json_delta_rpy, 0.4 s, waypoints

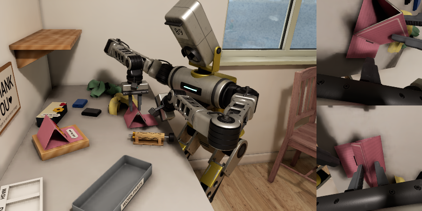R 283 -170 73, -1 0 -100, 91 -42 -1, 27. L 211 -108 45, -14 -73 -66, -16 -64 75, 0. Base. Camera 880 633 523, -62 -67 -40, -75 67 4

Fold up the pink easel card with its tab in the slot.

{"right": {"position": {"x": 27.8, "y": 7.7, "z": -0.1}, "rotation": {"roll": 0.4, "pitch": -0.2, "yaw": -13.4}, "grip": 0.22}, "left": {"position": {"x": 0.1, "y": 0.0, "z": -0.1}}}
